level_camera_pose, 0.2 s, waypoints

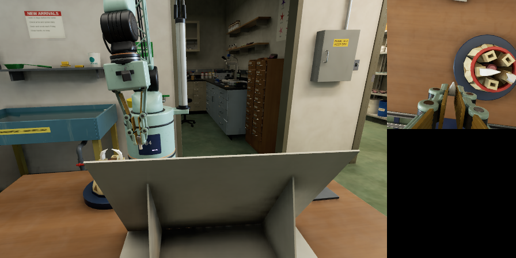R -188 231 674, 7 100 -3, -100 7 -7, 13. Camera 399, -1 29 96, 100 2 0
R453558419507600497400507493013

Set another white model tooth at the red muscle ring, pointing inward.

R440557416505600495400504498000
